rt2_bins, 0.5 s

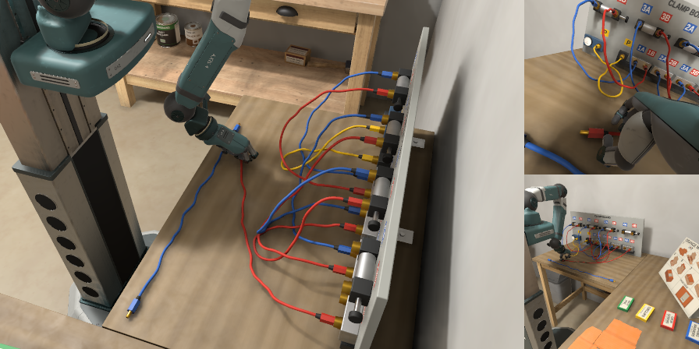R 363 120 17, 4 32 -94, 99 -13 0, 12, tips 17 28 106, 17 66 108, 7 43 74. Base. Camera 694 -741 874, -21 67 -71, 95 30 0

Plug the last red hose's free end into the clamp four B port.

0 129 129 112 126 127 131 222 128 128 128 128 128 128 128 128 128 128 128 128
